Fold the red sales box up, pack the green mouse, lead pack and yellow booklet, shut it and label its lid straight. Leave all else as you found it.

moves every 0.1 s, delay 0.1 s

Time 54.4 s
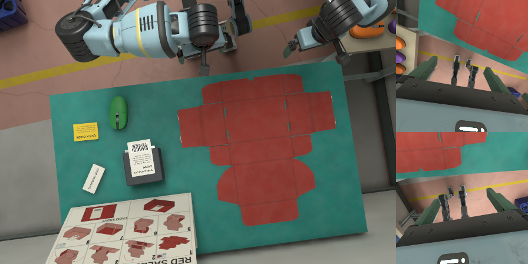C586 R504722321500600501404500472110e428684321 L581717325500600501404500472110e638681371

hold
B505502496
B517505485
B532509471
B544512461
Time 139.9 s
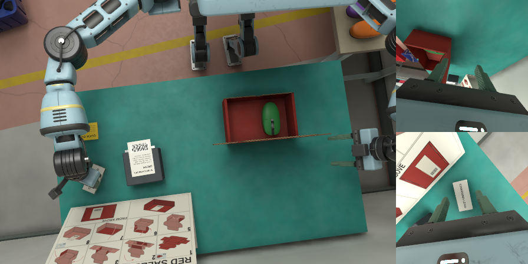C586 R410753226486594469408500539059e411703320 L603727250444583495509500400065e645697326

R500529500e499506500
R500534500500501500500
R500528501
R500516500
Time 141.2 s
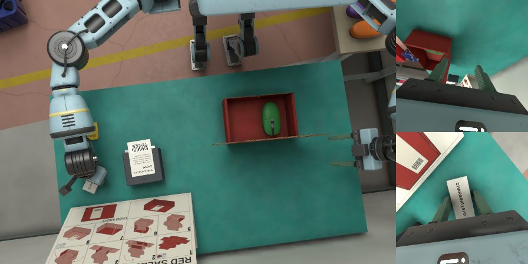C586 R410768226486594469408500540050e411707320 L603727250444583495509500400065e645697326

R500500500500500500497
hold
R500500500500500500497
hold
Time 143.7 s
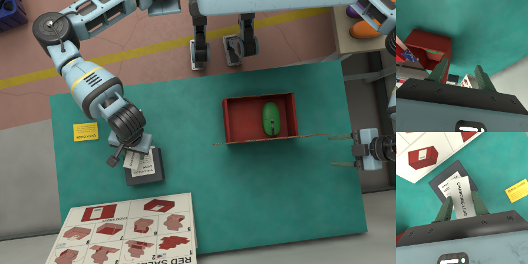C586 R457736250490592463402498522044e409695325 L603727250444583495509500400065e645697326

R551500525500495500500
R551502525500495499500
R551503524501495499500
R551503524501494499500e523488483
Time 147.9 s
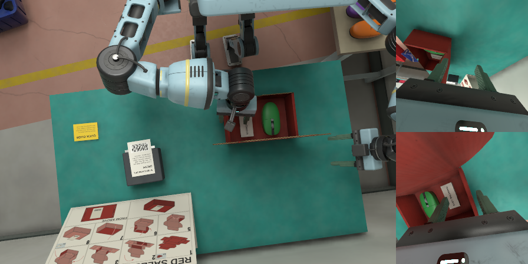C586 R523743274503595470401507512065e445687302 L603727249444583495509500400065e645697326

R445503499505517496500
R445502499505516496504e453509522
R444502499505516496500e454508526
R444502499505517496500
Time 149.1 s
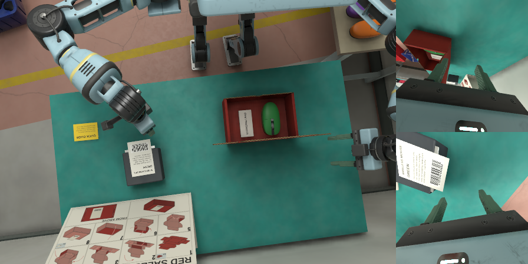C586 R451747272502599487440511580076e399703336 L603727250444583495509500400065e645697326

R445505496504517499500
R446506495504517499504
R445506495504518500500
R445507494504518500500
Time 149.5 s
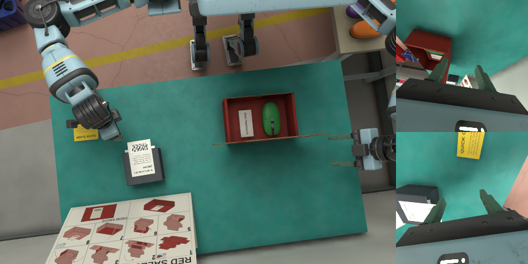C586 R427749270501600493464507593080e395708343 L603727250444583495509500400065e645697326

R446507494504518500500e498501506
R448506494504517500500e500498501
R460504495503513501500
R474503497502508501500
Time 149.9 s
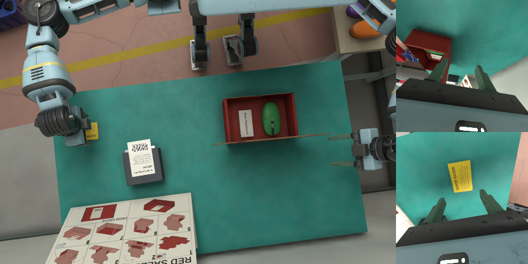C586 R406752268501600499487501599080e395708344 L603728250444583495509500400065e645697326

R487501498501504501500
hold
hold
hold
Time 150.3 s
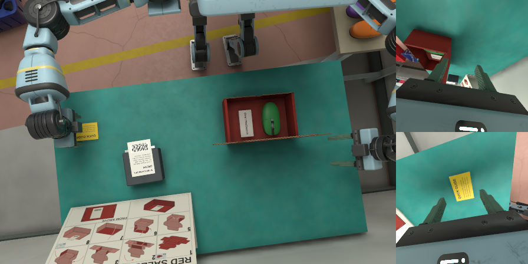C586 R402752267500600500491500600080e395708344 L603727250444583495509500400065e645697326

hold
R501508500500500500496
R501518500
R500529500
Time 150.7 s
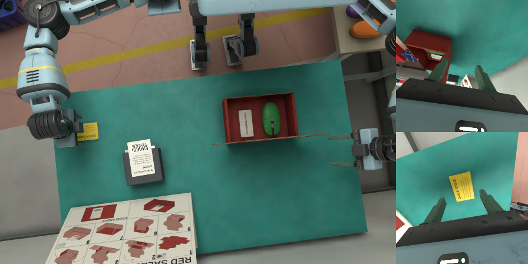C586 R403756267500600500491500600076e395709344 L603727250444583495509500400065e645697326

R500534500500500500497
R500528500
R500518500
R500510500
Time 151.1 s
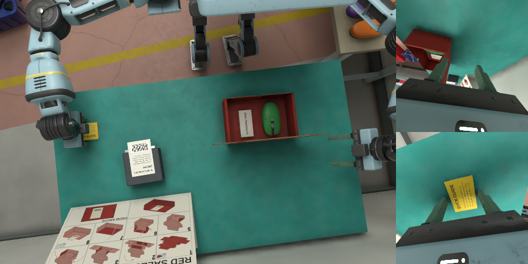C586 R402768268500600500491500600073e395711344 L603727249444583495509500400065e645697326

R500506500
hold
hold
R500502500
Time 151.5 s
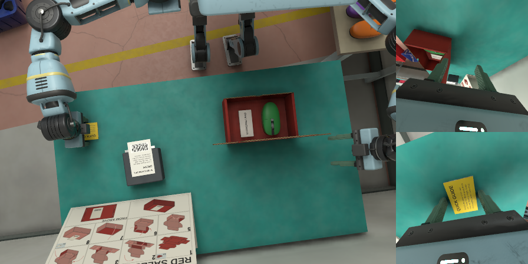C586 R402768268500600501491499600073e395711344 L603727250444583495509500400065e645697326

R500500500499500500496
hold
R500500499499500500496
hold
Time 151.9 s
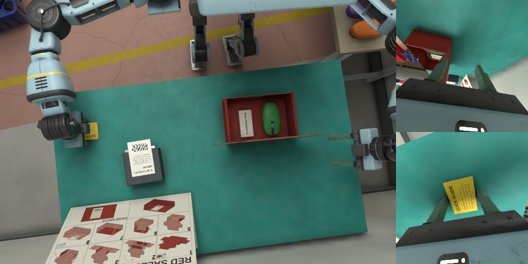C586 R402768268500600500491500600066e394711344 L603727250444583495509500400065e645697326

R500500499500500500496
hold
R500500500500500500496
hold
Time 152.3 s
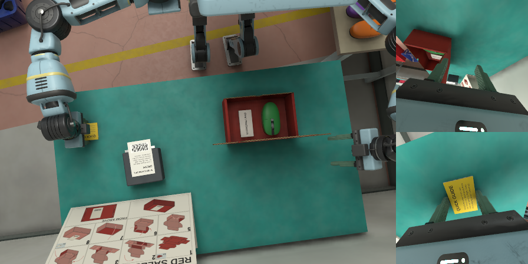C586 R403768267500600500491500600060e395711344 L603727250444583495509500400065e645697326

R500500500500500500496
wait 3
R500491500
R503482501500499500500
R517479506499495500500
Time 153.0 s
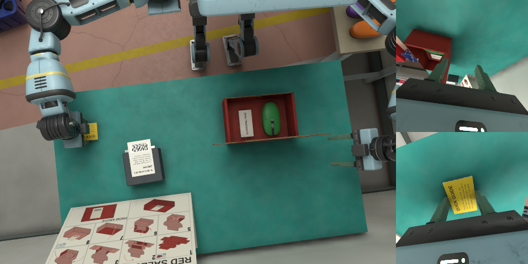C586 R403765268500600500490500600059e395711344 L603727249444583495509500400065e645697326

R533482510499490500500
R544487513499486500500
R550493514499483499500e501496501
R552495512499483499500e503494495
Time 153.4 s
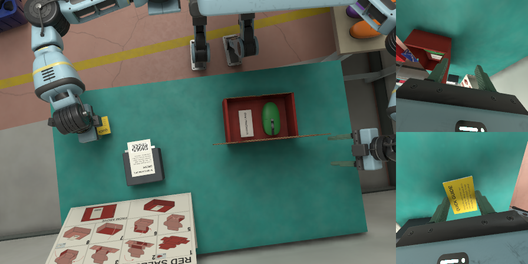C586 R421759273500600498471502596059e394710346 L603727250444583495509500400065e645697326

R553494509500483500500e505492490
R554493508500483500500
R554492506499482500500
R554492505499482500500
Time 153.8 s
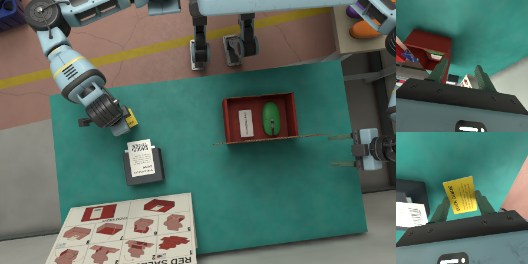C586 R444756276500600497447503585059e397706339 L603727249444583495509500400065e645697326

R553491504500483500500
R553490504500484500500e519485473
R553489504499483500500e522485472
R553488504500483500500e524485472
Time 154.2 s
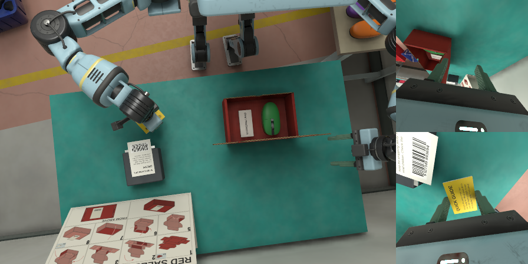C586 R467751278501600496427503569059e406701327 L603727249444583495509500400065e645697326

R553488505500484500500e528486471
R553488504500484500500e533484471
R552488504500483500500
R552488503501483500500
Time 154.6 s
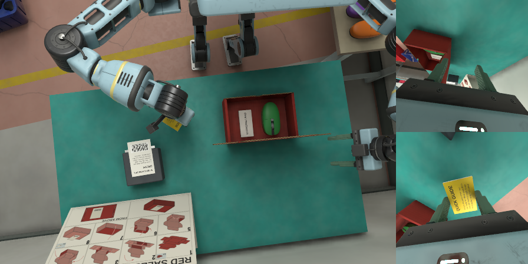C586 R490746280501600497412503548059e419694315 L603727249444583495509500400065e645697326

R553490502501484501500
R554493500500483501500e545489476
R554495498500483500500e547490479
R553496496501483500500
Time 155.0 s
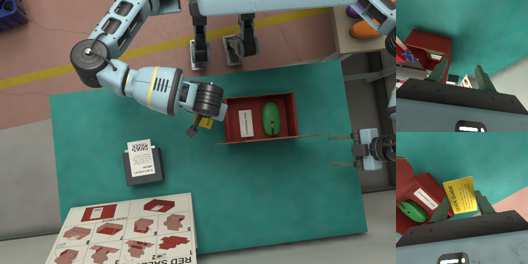C586 R513743280500600498403501524059e439690304 L603727249444583495509500400065e645697326

R553498493501483500500
R553501490501483500500
R550502489500484500500
R539503491500487500500
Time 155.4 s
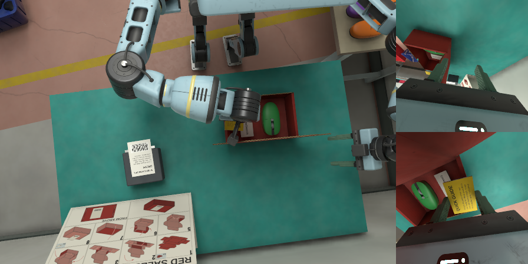C586 R536743276500600500400500499059e462691297 L603728249444583495509500400065e645697326

R525503493500492500500e526500498
R511502496500496500500
R503500498
hold
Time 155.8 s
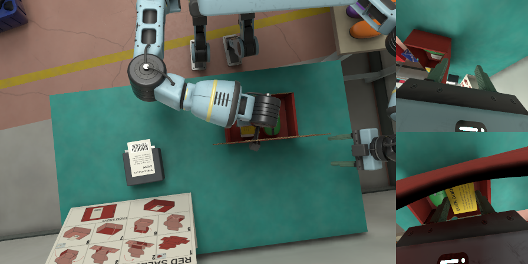C586 R543744274500600500400500491059e469691297 L603727250444583495509500400065e645697326

hold
R499514498
R499529496
R499543497
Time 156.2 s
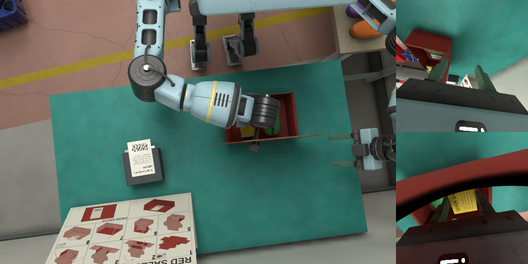C586 R543750273500600500400500491059e469694296 L603727250444583495509500400065e645697326

R499546498
R500535500
R500518500500500500512
R500506500
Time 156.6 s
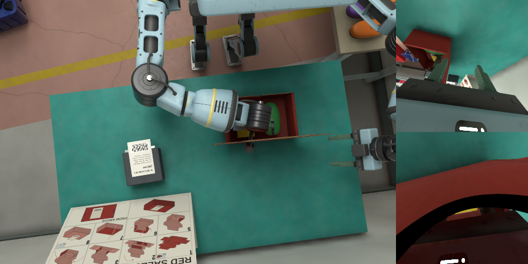C586 R543764273500600500400500491059e469702294 L603727249444583495509500400065e645697326

R500502500
hold
hold
hold
R500510497500500500505
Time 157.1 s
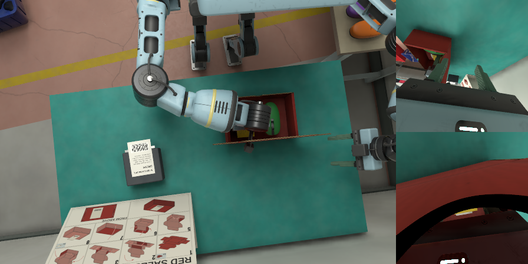C586 R543765273500600500400500491071e469702294 L603727250444583495509500400065e645697326

R500519495 L499500500500500501500
R500515496 L493500499500500503500
L486500500499500505500
L482501510499500506500
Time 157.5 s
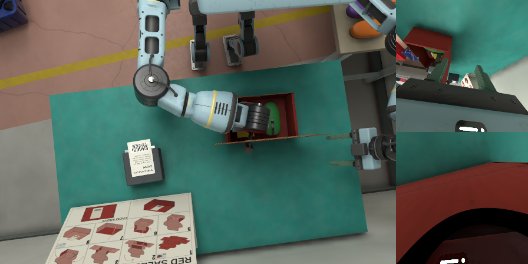C586 R543768272500600500400500491076e469704294 L600727250441581495509500400065e645698326

L481501523499500507500
L474500526499500510500e524506520
Re501501500 L462500522500501513500e515508513
L459500512500500514500e507510504
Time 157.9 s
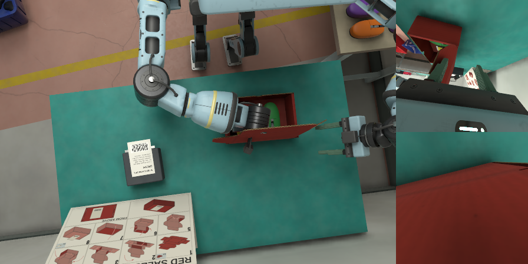C586 R543768272500600501400500491076e469704294 L589727260431572494508500400064e654701333

L458500503499500515492
L463500495499500513500
L472501490500500509477
L484501492500499505500
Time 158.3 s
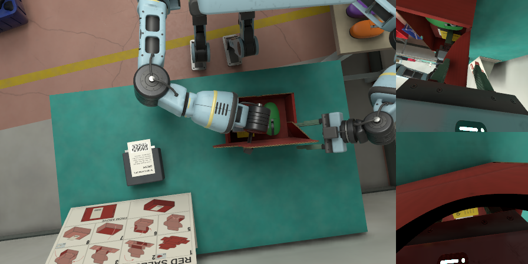C586 R543768272500600501400500491076e469703294 L574727260419559494508500400043e652706330

L495501497500499502469
L500500500
L501501500
hold
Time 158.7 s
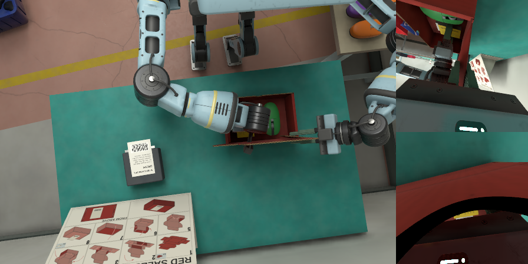C586 R543768272500600501400500491076e469703294 L573727260418557493509500400012e652706330

L501501499
L501501499500500500494
hold
L501501498
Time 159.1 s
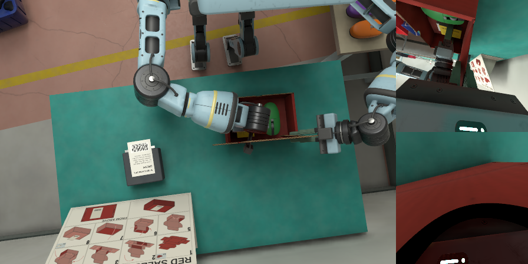C586 R543768272500600501400500491076e469703294 L573727260418557494508501400009e652706330

hold
L501501498500499500497
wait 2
R500496497
R500481498
R501461503499502499500
R501450508499504499490
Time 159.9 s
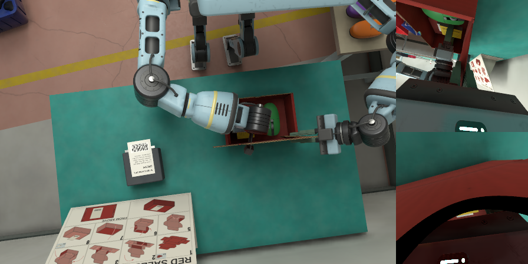C586 R543762272500600500400500492076e469699294 L573727259418557494508501400008e652706330

R497450509500509497500
R491457508501514495484e482478507
R481469505502516492500e467485508
R472480502501516490497
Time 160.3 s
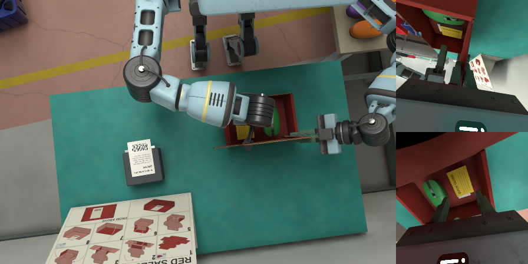C586 R540742275506600500400506508060e460690297 L573727260418557493509501400008e653706331

R462488498501516490500
R456490496501516490500
R454492494502516491500
R455493493503517491500e452506521
